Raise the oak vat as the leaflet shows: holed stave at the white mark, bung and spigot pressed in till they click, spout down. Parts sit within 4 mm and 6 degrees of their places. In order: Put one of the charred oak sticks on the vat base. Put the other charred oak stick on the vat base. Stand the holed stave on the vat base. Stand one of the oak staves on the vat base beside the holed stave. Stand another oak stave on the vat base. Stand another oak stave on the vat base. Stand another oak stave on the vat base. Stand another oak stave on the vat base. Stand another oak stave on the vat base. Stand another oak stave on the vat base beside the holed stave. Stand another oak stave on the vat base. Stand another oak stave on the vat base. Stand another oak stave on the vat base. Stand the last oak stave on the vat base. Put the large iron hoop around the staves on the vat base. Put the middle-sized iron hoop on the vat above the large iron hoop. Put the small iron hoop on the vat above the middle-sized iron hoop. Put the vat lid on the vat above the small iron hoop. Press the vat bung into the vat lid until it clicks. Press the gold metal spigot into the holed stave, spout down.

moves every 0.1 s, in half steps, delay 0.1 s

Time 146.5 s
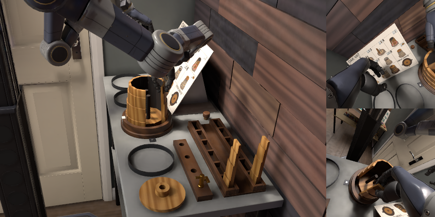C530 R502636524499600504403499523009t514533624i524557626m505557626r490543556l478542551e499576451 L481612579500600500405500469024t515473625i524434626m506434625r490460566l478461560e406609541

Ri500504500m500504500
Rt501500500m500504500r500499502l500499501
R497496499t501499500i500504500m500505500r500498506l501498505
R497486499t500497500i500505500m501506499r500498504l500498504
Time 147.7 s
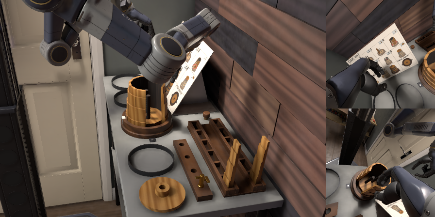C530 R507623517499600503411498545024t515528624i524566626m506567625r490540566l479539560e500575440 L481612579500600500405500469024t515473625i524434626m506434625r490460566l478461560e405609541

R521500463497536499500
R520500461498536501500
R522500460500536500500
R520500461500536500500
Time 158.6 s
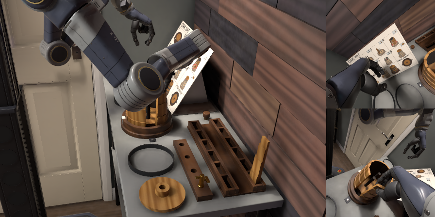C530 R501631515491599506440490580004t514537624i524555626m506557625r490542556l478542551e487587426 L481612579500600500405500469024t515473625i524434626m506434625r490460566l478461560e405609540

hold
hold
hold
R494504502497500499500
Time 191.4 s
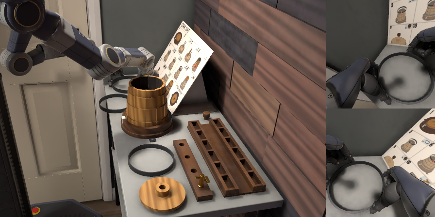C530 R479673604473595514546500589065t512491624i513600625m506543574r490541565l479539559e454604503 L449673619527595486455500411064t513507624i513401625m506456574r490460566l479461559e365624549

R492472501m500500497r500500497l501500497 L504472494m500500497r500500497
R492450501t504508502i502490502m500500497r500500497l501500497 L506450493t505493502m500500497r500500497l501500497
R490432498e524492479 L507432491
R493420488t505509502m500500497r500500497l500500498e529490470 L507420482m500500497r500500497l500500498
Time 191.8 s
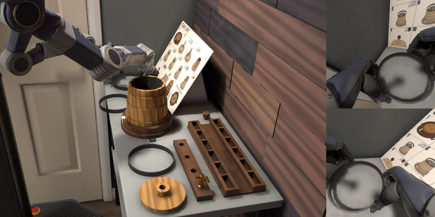C530 R479668604473595514546500589063t512493624i513599625m506543570r490540561l479539555e456604501 L449668619527595486455500411062t512506625i513401626m506456570r490460562l479461556e365624549

R496412480 L511412474m500500497r500500497l500500498
R499408472501498502500m500500497r500501497l500501498 L514408466498502496500
R501406467502498504500 L513406460t506493502m500500497r500499498l500499498
R500404463m500500497 L513404458498502496500
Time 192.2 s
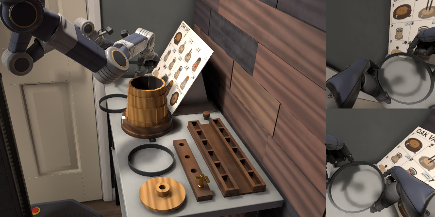C530 R480650600473595515546499589063t512493624i512599625m506543567r491541558l479539553e461603493 L450650615528595486455500411062t512506625i513402626m506456566r491460559l479461553e365625551

R501406461502500504500m500501498r499501499l500501499 L515406454498502496500
R504414448502502506500e523490462 L519416447498506496500m500499498r499499499l500499499
R507428434500506506500e518496449 L523428436497510497500
R510452415500512504500m500501499r500501499l500501499e503514436 L530450422497516497500
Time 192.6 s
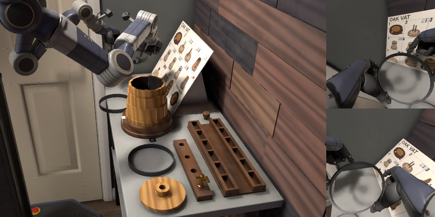C530 R483630590472594517547499588063t512493624i512599625m506544564r490542557l479541552e466601485 L453631606529594485454501411063t513506625i513402626m506456564r490459557l479460552e369627557

R511474402502516504500e488530425 L535472413498520496500r500498499l500499500
R509488394502520504500e474538422 L535488409498522496500
R509496394502520504500e464540424 L537494408497524497500
R508500397502520504500t507509503e456538432 L537498408497524497500
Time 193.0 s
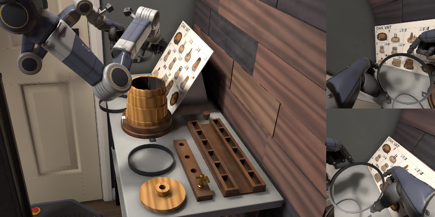C530 R487624570472594521558499581064t512493624i512599625m506545563r490543556l478542551e464607469 L460624589529594481443501418063t513506625i513402626m506455563r490457556l478458551e372628563

R508500397502522504500e449536437 L538500410497524497500
R508500397502522504500 L538500410497526497500
R509502398502520504500 L537500408497526497500t507493502i501506501
R509500398502520504500 L538498406496524495500
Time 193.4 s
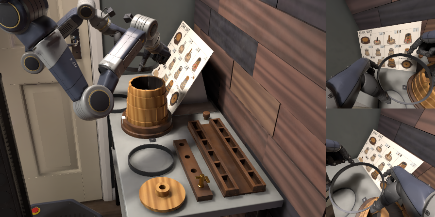C530 R491624546475593527572499570064t512493624i512599625m506545563r490543556l478542551e452615454 L468624570526593474429500429063t512506625i513402626m506455563r490457556l478458551e377629568

R508500401502522504500 L539498407497524497500
R508500405501520502500 L536500411497524497500
R505502415501518502500e449516482 L533502419497520497500
R501512441501514502500 L524510438497514499500
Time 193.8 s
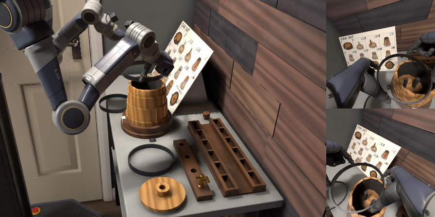C530 R495624524479592532582499557064t512493624i512599625m506545563r490543556l478542551e438622448 L476625551522592469418500443063t512506625i512402625m506455563r490457556l478458551e387630573

R497524467501508502500 L516520461497510499500
R495530487 L507528480
R492532501498500501500 L501530491499502498500
R492526508 L498524494
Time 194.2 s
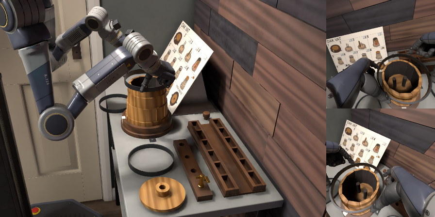C530 R497629514481592535586499551064t512493624i512599625m506545563r490543556l478542551e429625447 L480629543520592467414500449063t512506625i512402625m506455563r490457556l478458551e390630573

R492518508 L500516494
R492510506 L500510496
R492506506 L500504496
hold
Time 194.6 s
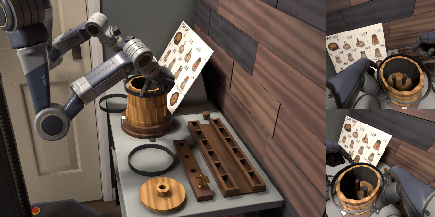C530 R497633514481592534586500551064t512493624i513599625m506545563r490543556l478542551e427626449 L480633543520592467414500449063t512506625i512402625m506455563r490457556l478458551e386630572

R492500508
hold
hold
R492508508502498499500 L498510494498500496500
R491518508503498497500 L498520494500500494500
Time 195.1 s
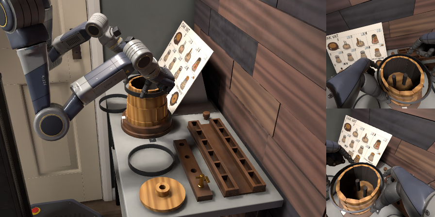C530 R497634514481592534586499551064t512493624i513599625m506545563r490543556l478542551e426626449 L480634543520592467414500449063t512506625i512402625m506455563r490457556l478458551e386630572

R488526507502500495500 L496528495500502494500
R488532507501500493500 L494532496499502492500
R489532509501498493500 L497534497501500491500
R491530508502498495500 L497532497501500493500
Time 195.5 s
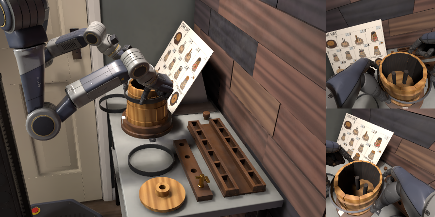C530 R496640514485593534586495551064t512493624i513599625m506545563r490543556l478542551e419628453 L479641543524591467414504449063t513506625i512402625m506455563r490457556l478458551e377629570

R492524508501500497500 L498522496
R492516508 L500514496498500496500
R494510507 L502510495
R497510508 L505508496
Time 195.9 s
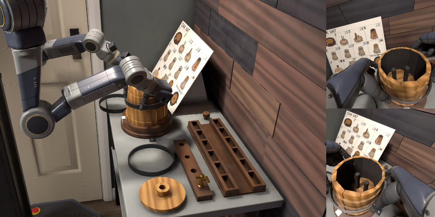C530 R496645514487593535586493550063t512493624i513599625m506545563r490543556l478542551e414629457 L479646543526591468414507449063t513506625i512402625m506455563r490457556l478458551e372629568

R497510508 L505508496498500501500
R497512508499498503500 L505508496
R495516509500498506500 L503512497497500503500
R492520508499500509500 L500516496498500505500
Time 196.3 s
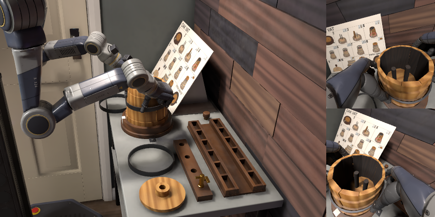C530 R497648514486593534586494551063t512493624i513599625m506545563r490543556l478542551e415629457 L480649543525591467414505449063t513506625i512402625m506455563r490457556l478458551e372629568

R492526508499500509500t508508502i502491502 L500520494499500507500
R492530508499498507500 L500524494498500505500
R492534508 L500530496497500503500
R491536508 L500534496
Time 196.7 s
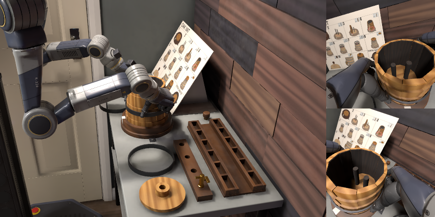C530 R497654514481593533586499551064t512493624i513599625m506545563r490543556l478542551e416629456 L480654543520592467414500449063t513506625i512402625m506455563r490457556l478458551e373629569

R492528508 L500526494i502507502
R492518508 L498516494
R492508508503500501500
L500502496
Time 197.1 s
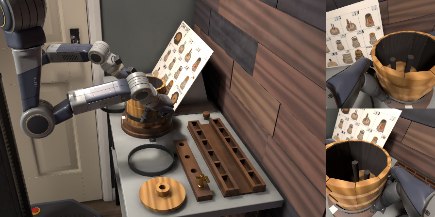C530 R497659514481593533586499551064t513493624i512598625m506545563r490543556l478542551e414629458 L480659543520592466414500449063t513506625i512402625m506455563r490457556l478458551e372629568

R492502508501500502500
hold
Rt505507502i501494501 Lt504496501i502505501
Rt502502501i501498501 Lt502499501i501502501
Rt500499500i500501500 Lt500501500i500499500
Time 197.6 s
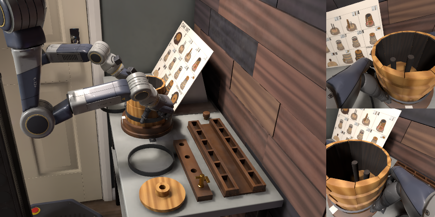C530 R497659514481593533586499551064t513493624i512598625m506545563r490543556l478542551e414629458 L480660543520592466414500449063t513506625i512402625m506455563r490457556l478458551e372629568

Rt500499500i500502500
R493500505t501499500
R499498498 L495498504
R502494490i501498501 L491494510
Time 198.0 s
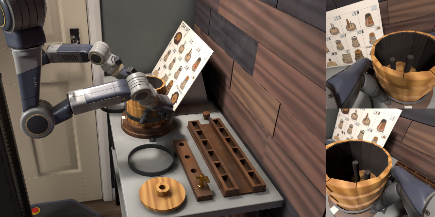C530 R497659515481592533586500551068t511491623i511602624m506545563r490543556l478542551e414629458 L480660543520592466414500449066t511508624i511400625m506455563r490457556l478458551e372629568

R503484488t502501501 L490484513
R504468490i501501500m500499503r500499502l500499502e516496480 L491470510t501499500i501499500m500501504r500501502l501502502
R501444493t502501501i502501500m500500506r500499504l500499503e527494471 L492446508t502500500i502498500m500502507r500502506l500501503
R500424494i502501500m500500506r500497505l501497504 L495426504t502501500i502498500m500502507r500501505l500502506
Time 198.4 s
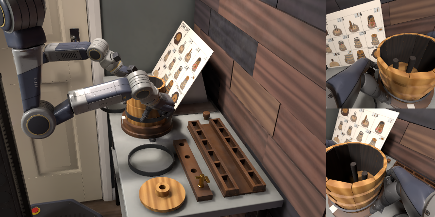C530 R498656513481592533586499551066t513491624i513601625m506545564r490542556l478542551e416629456 L478656545520592466414500449064t513507624i512401625m506456564r490458557l478459552e370628567

R500412496m500500506r500499506l501498505 L497414503i502498500m500500506r500501503
R500408496t501500500i501501500m500499505l500500503 L497408503t501501500m500499504r500500502l500500503
R500412494m500499504r500501503l500500503 L496410500m500499503r500500502l501500502
R501420487t500504500i500496500r500500503l500500503 L496420495500502500500r500500502
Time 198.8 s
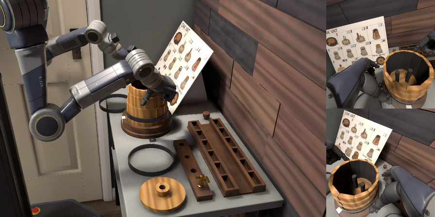C530 R498637511481592533586499551066t515492624i515602625m506544572r490540563l479539557e425626449 L478638546520592466414500449065t515508624i515399625m506457572r490459562l478461557e378630570

R502442469501502502500t500509501i500490501 L501442476503502501500m500500501r500500502
R503466446t500505501i500495501r500500501l501500500 L506464452505504502500r500500502l500500501e581494522
R504486422503504501500t500502500i500499500l501500500 L510484426508506503500
R503496405503506501500t500502499i500498499e473500481 L514496409509506505500r500501501
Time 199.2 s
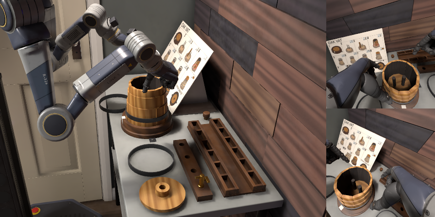C530 R499625505481592534587500550055t515499625i515594626m506543574r490540566l479539559e431623444 L478625540519593467413501450066t515508624i515400625m506457574r490459565l479461559e394629574

R503500399503506501500t500501499i500498499e474498480 L514498399509506505500
R504500396502506499500t500503500i500497500e481496480 L514498399509506505500
R505500398501506502500t500505501i500495501 L514498399509508505500
R505500398501506502500t500501500i500499500 L514498399509508505500
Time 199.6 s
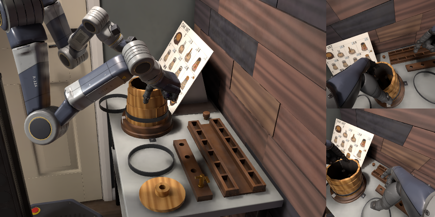C530 R501624483482591537589499546053t515500624i515592625m506543574r490540566l479539559e425623440 L482625519514595474411501454066t515508624i515400625m506457574r490460566l478461559e415624572

R505506400501506502500t500503500i500496500r500500499 L512504401509506505500
R503516405500506500500t500507500i500493500m500500497r500500497l500500498 L512514406509506505500
R502536423500506500500t500499500i500502500m500500501r500500501l500500501 L511536424506506504500
R501556445m500500501r500500501l500500501 L507558445503504503500
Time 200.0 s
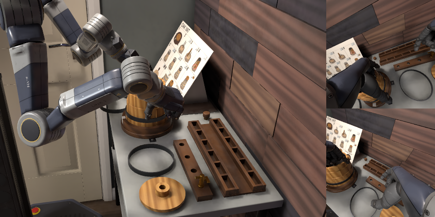C530 R502626460483591538591499541045t515505625i515586626m506543573r490540565l479539559e424622436 L485626497509598481409500459066t515508624i515400625m506457574r490460566l478461559e429615559

R498572475500502500500 L504574468
R497580493 L501580487499502498500
R496584502e479512522 L499584498
R497582503 L498584501
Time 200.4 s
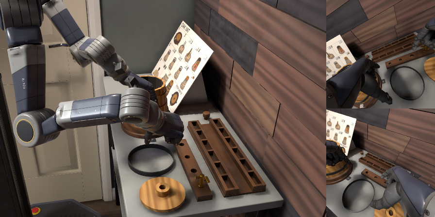C530 R503642452484590540592499539050t515502625i515591626m506543574r490540566l479539560e419624440 L487641488507598483408500460066t515508624i515400625m506457574r490460566l478461559e428616556

R497578503 L497580499500500500500e489510509
R498572505 L497572499
R497552503 L500552500
R497532503 L498532501
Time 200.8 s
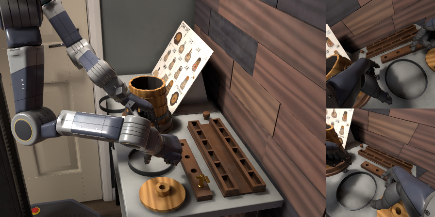C530 R503659453484590539592499540050t515502625i515591626m506543574r490540566l479539560e416626444 L487659488507598483408500461066t515508624i515400625m506457574r490460566l478461559e424618557

R496514502
L497502503
hold
hold
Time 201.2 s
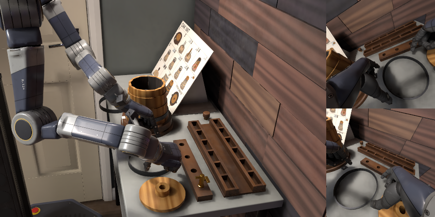C530 R502664453484591539592499539050t515502625i515591626m506543574r490540566l479539560e416627446 L487664488507598483408500461066t515508624i515400625m506457574r490460566l478461559e423619557

hold
hold
R497496503
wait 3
R497506503 L499506503
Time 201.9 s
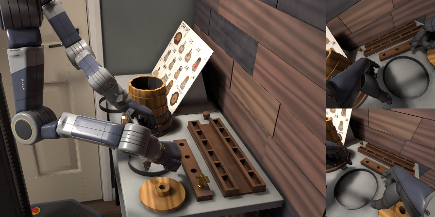C530 R502664453484591539592499539050t515502625i515591626m506543574r490540566l479539560e416627446 L487664488507598483408500461066t515508624i515400625m506457574r490460566l478461559e423619557

R498516505 L501516502
R496526506501500502500 L500528500
R494532507 L500534500
R494530507498500501500 L500530500
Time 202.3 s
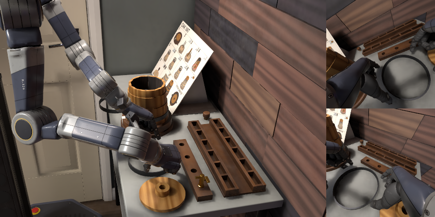C530 R502667454483590539592500539050t515502625i515591626m506543574r490540566l479539560e415627447 L487667488507598483408500461066t515508624i515400625m506457574r490460566l478461559e423619557

R496524506 L500522500
R495514509 L500512496
R494504511t500502500i500497500 L502504490t500496500i500502500
R494500511t500503500i500496500 L502500490t500495500i500503500
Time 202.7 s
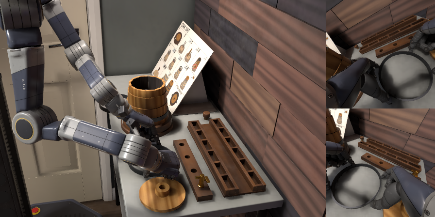C530 R501673455483590539592501539050t515502625i515591626m506543574r490540566l479539560e415627448 L488673487507598483408500461066t515508624i515400625m506457574r490460566l478461559e423619556

R492498512t501499500 L501498491t501499501i501499500
Ri501495500 L499498492t502494502i502503501m500500499r500500499l500500499
R495498509t502499500 L500496494t503489503i502506502m500500497r500500497l501500497
R495488509i502495500 L498486496t505489503
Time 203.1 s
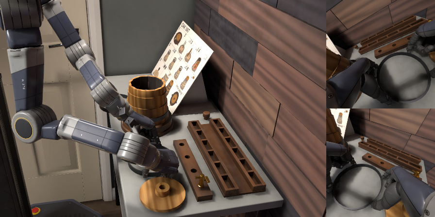C530 R501673456483591538592500539050t513501624i513590625m506543574r490540566l479539560e414628450 L489673486508598483408500460066t512509624i513399625m506457574r490460565l478461559e424618555

R495474509t502500500i502494500 L499472498m500500497r500500497l501499497
R495454509 L501452497t506492502i502508502m500500497r500500497
R493436509i502493501 L501434497m500500497l500500498
R492424512 L500420500497502497500m500500497r500500497l500500498
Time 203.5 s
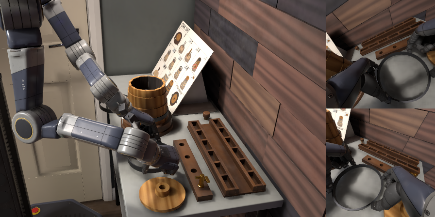C530 R501668456484591538592500539051t513499624i513588625m506543574r490540566l479539560e414628449 L488668486507598483408500460063t512507624i513401625m506456570r490460561l479460555e424618555

R494416516e507494480 L500412504
R493408520i503495500e511490474 L498406510494500496500t506491502m500500497r500499497l500499498
R492404523500498500500e514490472 L498400512492500497500
R493402525 L497400514492500497500m500500497l500499498
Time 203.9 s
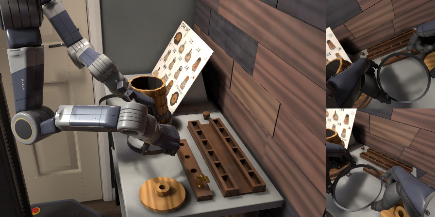C530 R501650458484591538592500538051t512499624i512587625m506543574r490540566l479539560e416627446 L488650487509598481408500461063t512507624i513402626m506456566r490460558l479460553e426617557

R493404529i503494501 L497402519491500495500m500499498r499499499e521488508
R490414543500498500500 L497412534491502495500
R487428562500500500500 L495426554492504497500
R483452583500502500500 L493452575492504497500m500499499r500498499
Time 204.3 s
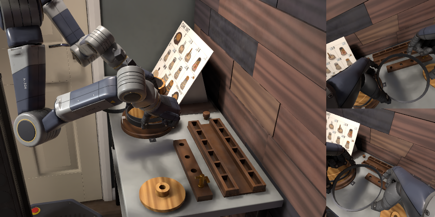C530 R501630463485592537593500538051t512499624i513587625m506543574r490540566l479539560e420624440 L488630492511596475408501461063t512507624i513401626m506456563r490459557l478459551e428616560

R480476597500502500500 L493476590490506498500
R478490603500502500500i502495500 L491490597490506498500
R479496604500504500500t503505501i503496500 L491496597491506495500
R478500603502504499500t503510501i503492500m500500497r500500498l500500498 L491498597491506495500
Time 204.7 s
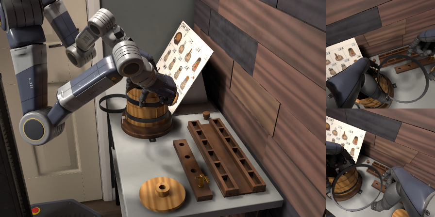C530 R498624481486592537594500535051t513499624i513587625m506543574r490540566l479539560e422625444 L486624511511594468406499465064t512507624i513401626m506455562r490457556l478459551e419622570

R480500602502504499500t503511501i503490500r500500497e501504519 L492498595492506497500t507491503i501506502
R480500597500504500500m500500497l501500497 L493498590495506498500
R480500591500502500500t503509501m500500497r500500497 L491500582497506499500
R484500574502502499500t503509500i503489500m500500497r500500497l501501497 L494502563499504498500
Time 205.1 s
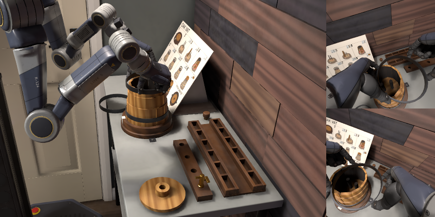C530 R495624501488592537595501530048t512502624i513587625m506543571r490540563l479539557e422627449 L485624532512592463405500469064t512507624i513401626m506455562r490457556l478459551e403628576

R488502553m500500497r500500497 L496502541499504498500
R490508533 L496506521
R490510517m500500497r500500497l500500498 L496508506
R491508510 L497508497
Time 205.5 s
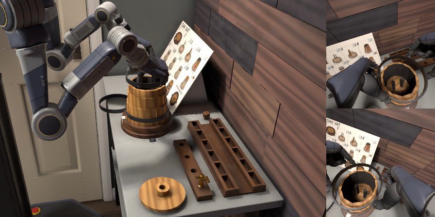C530 R494625512489592537596500528045t512505624i513586625m506544567r490540560l479540554e424627451 L484625543511592462404500472064t512506624i512401625m506455562r490457556l478459551e396629576

R492506508m500500497r500501497l500500498 L498504494
hold
Lt509492502
Rm500501499r499501499l500501499
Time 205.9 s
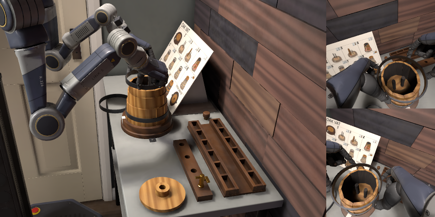C530 R494626512489592537596500528045t512505624i513586625m506544564r491541557l479540552e422627452 L484627543511592463404500471064t512507624i512401625m506455562r490457556l478459551e395629575

hold
R492500508 L498500494
R491510508502498499500r500502499l500501499 L498510494500500496500
R490520507502498495500 L496520495501500493500
R488526507503498492500 L495526493501500491500
R488528507502498490500 L494530492501500491500
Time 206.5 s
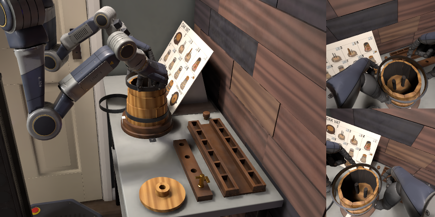C530 R493629512491592537596498528045t512505624i513586625m506545563r490543556l478542551e418628455 L484629543513592463404503472064t513507624i512402626m506455562r490457556l478459551e391630574

R490524507t503509500i502488500 L495524493500500494500
R492518508 L498516494
R497514508 L502512495
R499512509 L505510496
